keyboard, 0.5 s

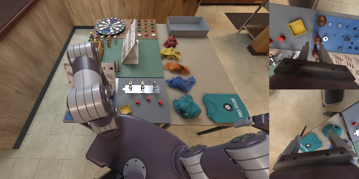R 553 559 97, 0 100 0, -91 0 42, 94. L -182 752 342, 1 100 1, -100 1 8, 35. Base. Head 25 60. Camera 918, 0 87 50, 100 0 0

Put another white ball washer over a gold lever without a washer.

R> a1 L> a104 f52 s50 q2
